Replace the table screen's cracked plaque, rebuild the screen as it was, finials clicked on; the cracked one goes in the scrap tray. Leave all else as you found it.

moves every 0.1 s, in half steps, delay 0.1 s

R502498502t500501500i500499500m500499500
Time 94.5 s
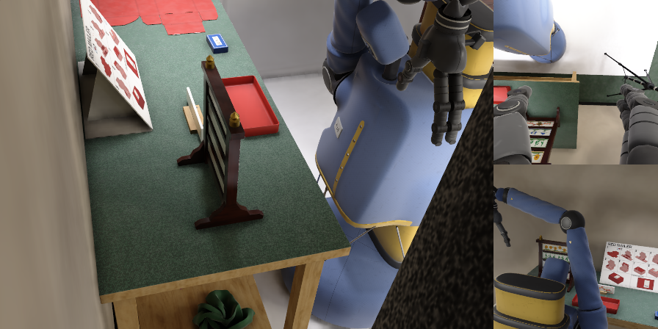C542 R595656473500600500524500403152t500408677i515590678m485590678e577614590

R500498502500502500500t500509500i500491500m500491500
R496498501500506500500t500512500i500488500m500488500
R490498500500514500500t500511500i500489500m500489500
R485498497500522500500t500509499i500490499m500490499
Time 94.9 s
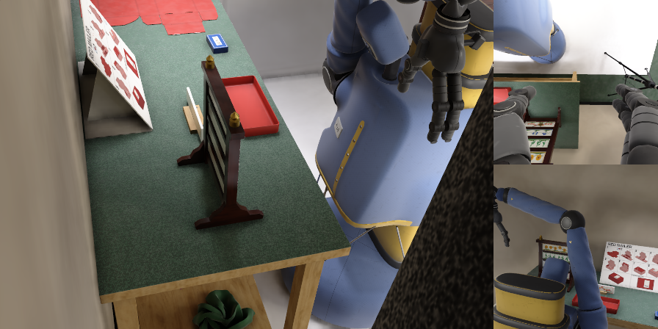C542 R594656473500600500521500402139t500418677i515580679m485580679e576614590

R479498497498532500500t500507499i500489499m500489499
R471498498498540500500t500506500i500489500m500489500
R465496498498548500500t500506500i500488500m500488500
R458496497498556500500t500507500i500488500m500488500
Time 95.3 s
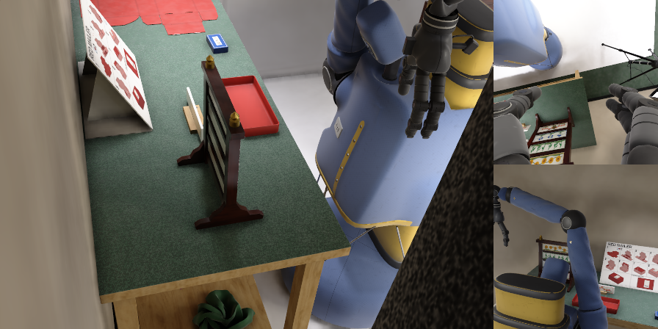C542 R588656472501600499494499400118t500427677i515567678m485567678e578613592

R454496498498562502500t500508500i500488500m500488500
R451496499498564502500t500508500i500488500m500488500e504496507
R451496499498564502500t500509500i500488500m500488500e497500503
R449498499498566502500t500509500i500488500m500488500e498500502
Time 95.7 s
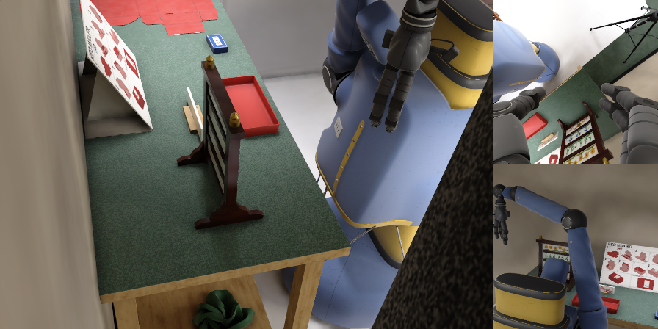C542 R577656472500600499449499414095t500436677i515553678m485553678e579612595

R451496501498566502500t500509500i500488500m500488500e500500502
R451496503498564502500t500509500i500488500m500488500e501498504
R452498505498564502500t500510500i500488500m500488500e500498502
R452498505498566502500t500511500i500490500m500490500e500500502
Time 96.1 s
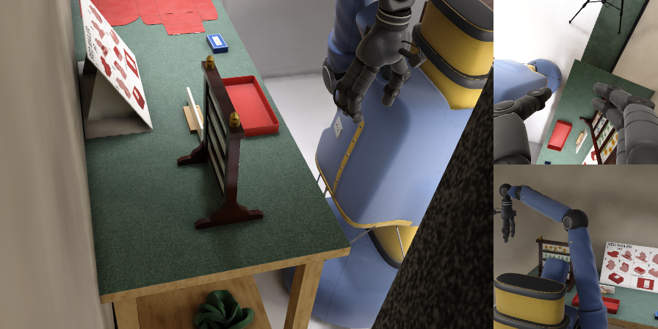C542 R566655472498600499413498450070t500447677i515539678m485539678e578612595

R452498505498566502500t500512500i500495500m500495500e500500502
R450498507500566502500t500512500i500496500m500496500
R450498507500566502500t500512500i500498500m500498500e500500500
R453498509501564504500t500503499i500496499m500496499e502500500
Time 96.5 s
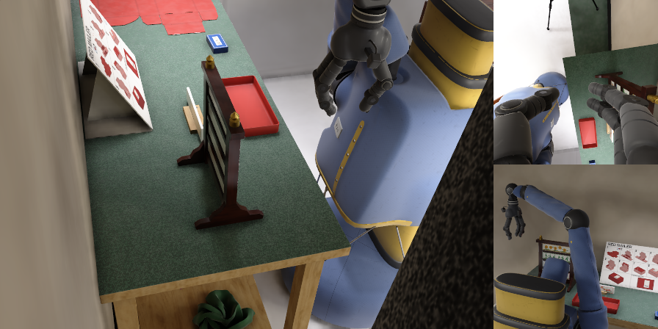C542 R554655473497600500400497500048t500461677i515531678m485531678e577612596

R453498511501564504500t500510497i500490498m500490498e502500500
R453498511501564504500t500503500i500498500m500498500e502500500
R451498511500566502500t500511498i500494499m500494499e502500500
R452500513500566502500t500499501i500505501m500505501e502500500
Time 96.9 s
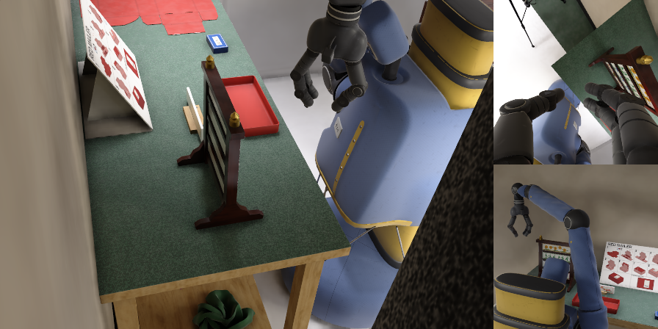C542 R543655475497600502412496548034t500469675i515526677m485526677e576612596

R454500515501564504500i500505501m500505501e502500500
R454498515501564504500e502500498
R454498515500566502500t500498501e502500498
R453500517500566502500
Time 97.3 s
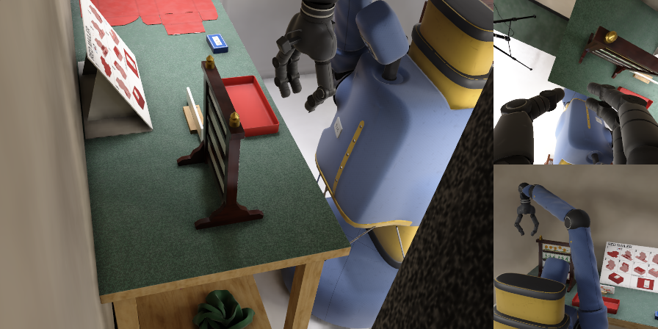C542 R532655479498600504447495585039t500468676i515530678m485530678e576612596

R453500519502564502500
R455500519502564502500
R455500519503564503500
R455500520503566503500
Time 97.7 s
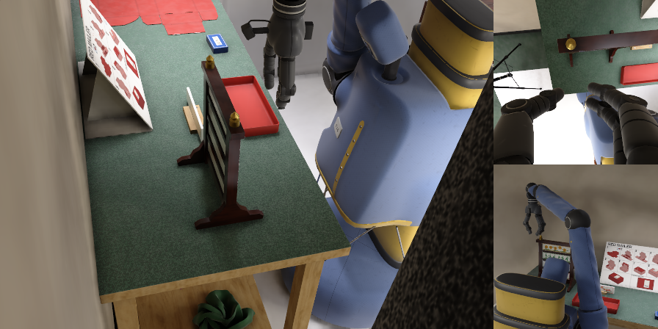C542 R521656483501600506495494600040t500468677i515530678m485530678e574612596

R456500522500566502500
R454500525500564502500
R456500524502564502500
R458500524502564500500
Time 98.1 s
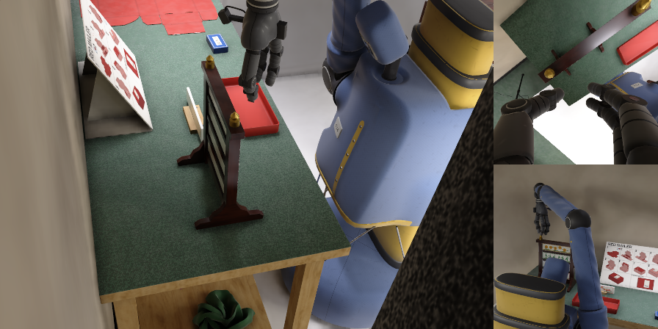C542 R510656488503600506544493590040t500468677i515530678m485530678e573612596

R462500523502560500500
R464500523502556502500
R470500519502550502500
R473500518502544500500e486502503
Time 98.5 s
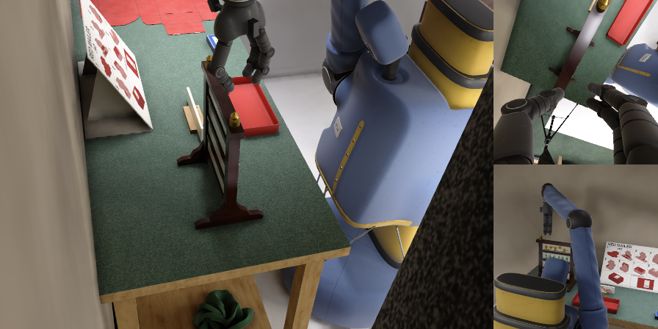C542 R502657493507600505579492561040t500468677i515530678m485530678e571613595

R475500516502538500500e484502504
R479500515500532500500
R486498511500526502500
R490498509500520502500
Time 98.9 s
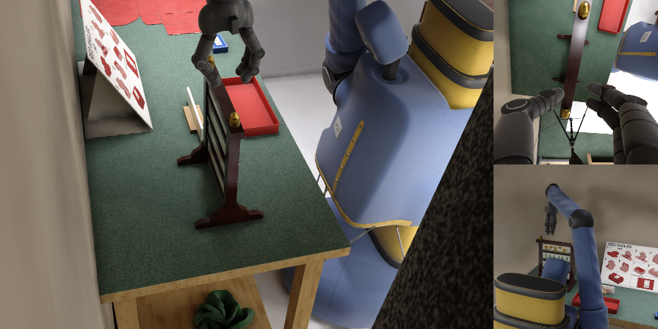C542 R496657497508600503593491536040t500468677i515530678m485530678e568613597

R495498505502514500500
R497498503502508500500
R498498500500504502500
R502498500
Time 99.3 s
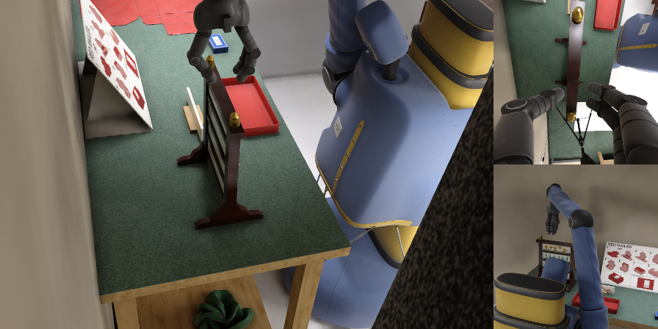C542 R494657498508600503596491527040t500468677i515530678m485530678e568613596

R504498501500500500500
hold
hold
hold
hold
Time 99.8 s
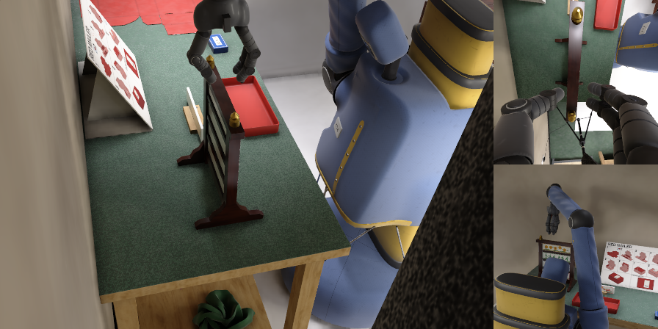C542 R494657498508600502596491527040t500468677i515530678m485530678e568613596

hold
R504496499
R506496499
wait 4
Re491494506
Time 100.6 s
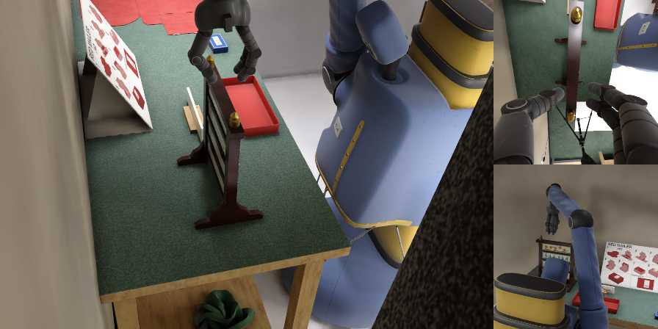C542 R495657498508600502596491527040t500468677i515530678m485530678e568613596

R502500500e492486508
Re493478506
Re491472506
Re492468508
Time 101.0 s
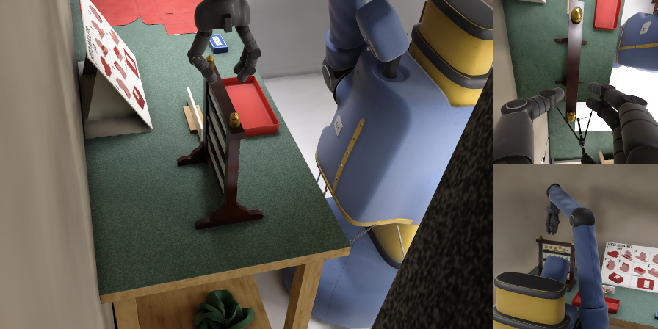C542 R495657498508600502596491527040t500468677i515530678m485530678e567610598

Re490466509
Re490462509
Re488460509
Re487460507
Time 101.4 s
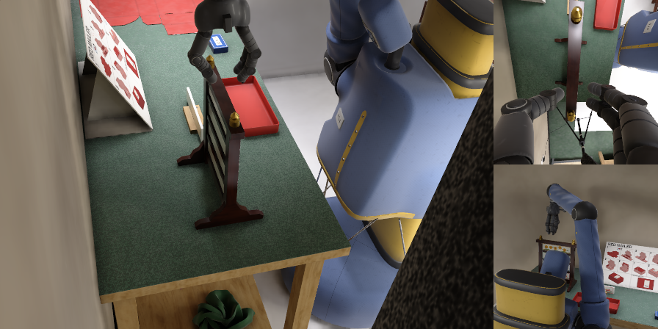C542 R495657498508600502596491527040t500468677i515530678m485530678e566602600

Re485460507
Re485460507
R502498500e485464506
Re487468505
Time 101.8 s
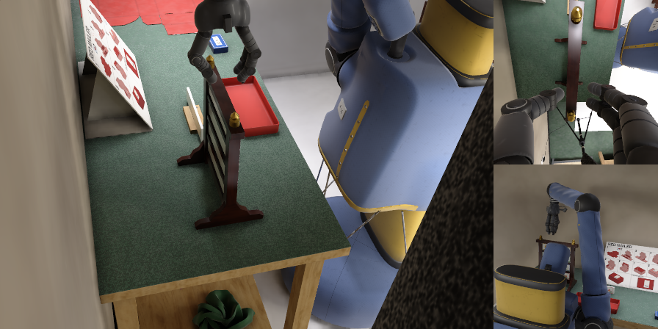C542 R495657498508600503596491527040t500468677i515530678m485530678e564593602

Re489472505
R504496499e490478502
R504496499e492484500
Re494490499
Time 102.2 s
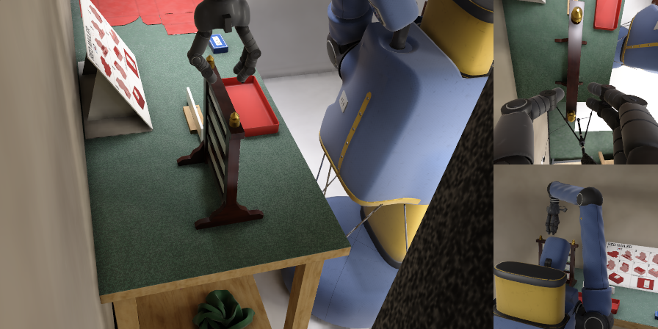C542 R495657498508600502596491527040t500468677i515530678m485530678e562587603

hold
hold
hold
hold
B500504500
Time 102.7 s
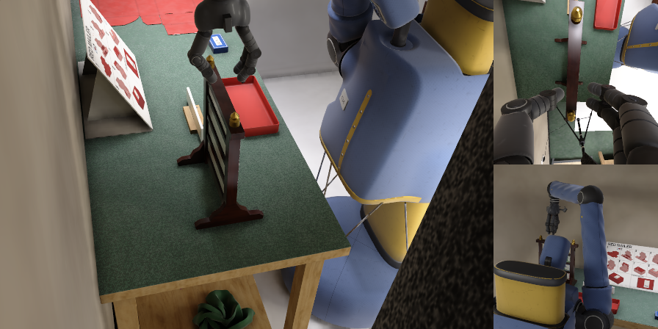C542 R495657498508600502596491527040t500468677i515530678m485530678e561585603

B500515500
B500530500
B501541500
B501544499
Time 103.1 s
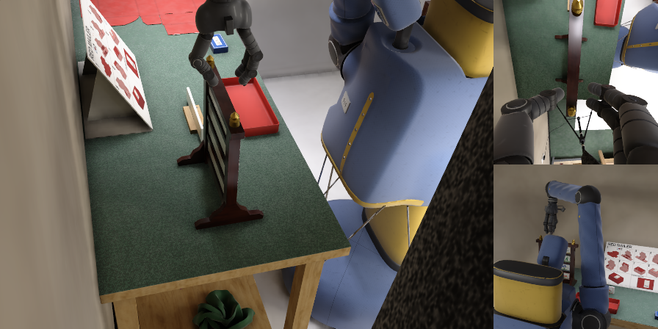C542 R496657492508600502596491527040t500468677i515530678m485530678e563585597

B500538499
B500524500
hold
hold
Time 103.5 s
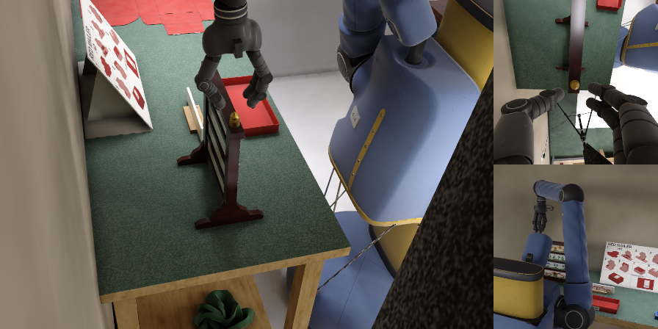C542 R500657476508600503596491527040t500468677i515530678m485530678e567585582

hold
hold
hold
hold
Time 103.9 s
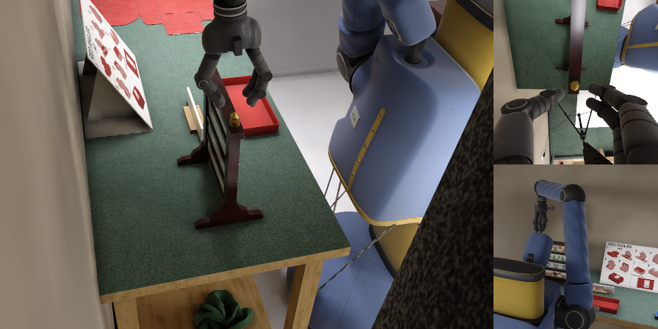C542 R500657476508600502596491527040t500468677i515530678m485530678e566585582

hold
R502506500t500502500i500497500m500497500
R502514500t500505500i500495500m500495500
R502528500500498500500i500495500m500495500
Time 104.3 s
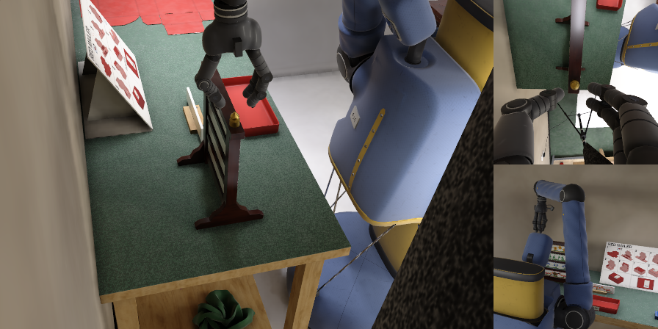C542 R500658476508600502596491527039t500468677i515530678m485530678e566585582

R502538498t500505500i500495500m500495500
R502538498t500505500i500495500m500495500
R504532499t500505500i500495500m500495500
R504520499500500502500t500505500i500495500m500495500
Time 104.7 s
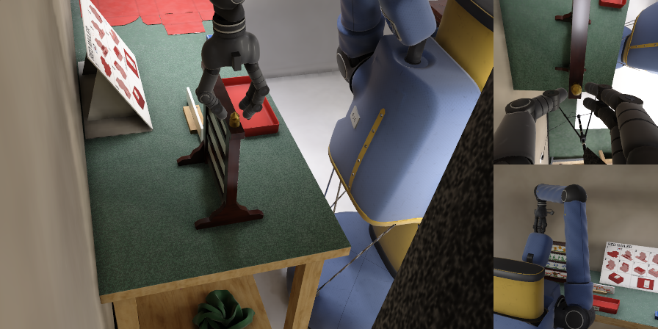C542 R499665476509600503596491528027t500474676i515524678m485524678e563586582

R504510499t500505500i500495500m500495500
R502504500t500505500i500495500m500495500
R502500500t500505500i500495500m500495500
Rt500505500i500495500m500495500
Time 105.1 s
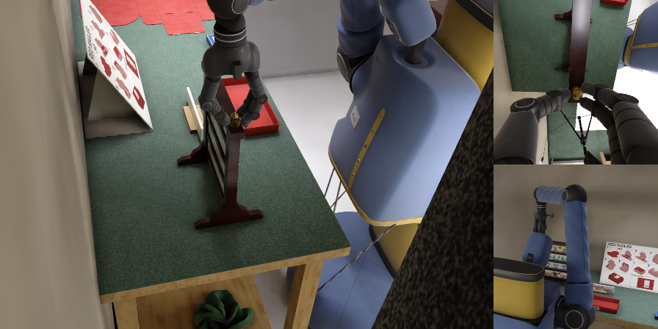C542 R500669476508600503596492528015t500480676i515518678m485518678e563586582

Rt500499500i500499500m500495500
Rm500495500
Rm500495500
R502496500m500494500
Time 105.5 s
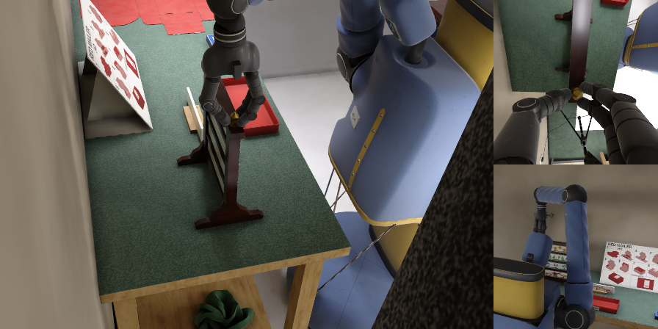C542 R500669476508600503596492528012t500481677i515517679m485513678e563586582

R502492500t500503499i500497499m500498499
Rt500507498i500494498m500496498
Rt500508497i500493497m500496497
Rt500505498i500495498m500497498
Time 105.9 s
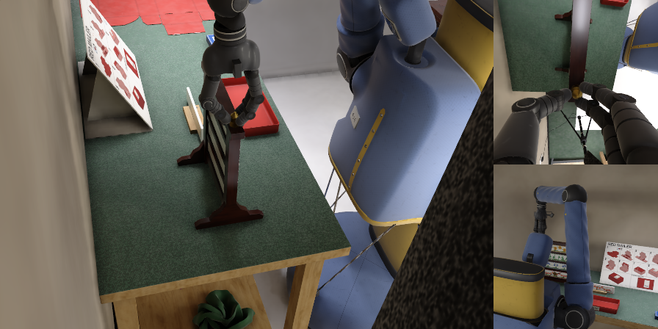C542 R500668476508600503596492528007t500482676i515515678m485509678e563586582

Rt500505498i500495498m500497498
Rt500506498i500494498m500497499
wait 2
R502496500t500507498m500496499
R502494500i500493498
Rt500508497m500495498
Ri500491497
Rt500509496m500495497
Rt500510496i500490496m500494497
Rm500495498
hold
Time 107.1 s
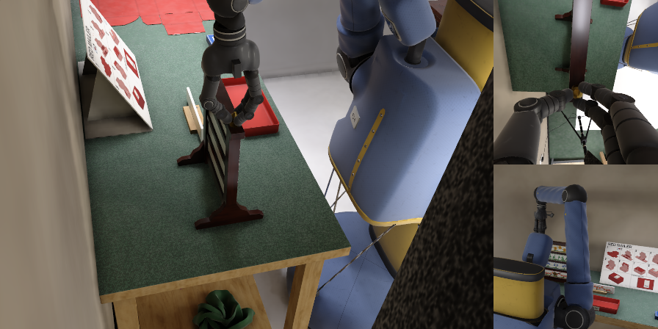C542 R500668476508600503596492528002t500485676i515514678m485505676e563586582

hold
R504492499
R504488499
R502486500
R502490500
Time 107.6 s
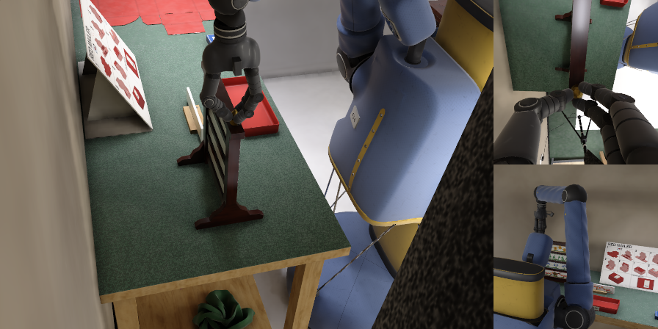C542 R500667476508600503596492528001t500485676i515514678m485505676e563586582

R502490500i500489496m500498500
R504490499
R504490499
R502490498
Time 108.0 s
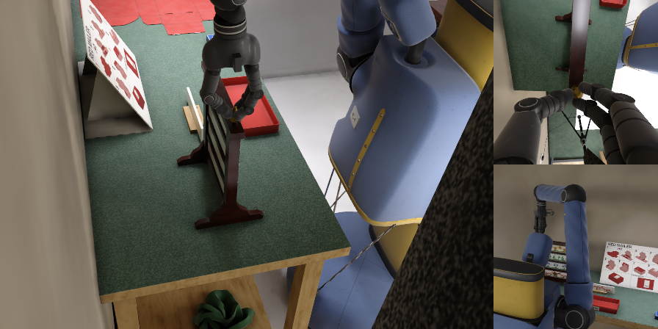C542 R500665476508600503596492528001t500486676i515514678m485505677e564586582

R502492498
hold
hold
R498490502t500508497i500490497m500500499
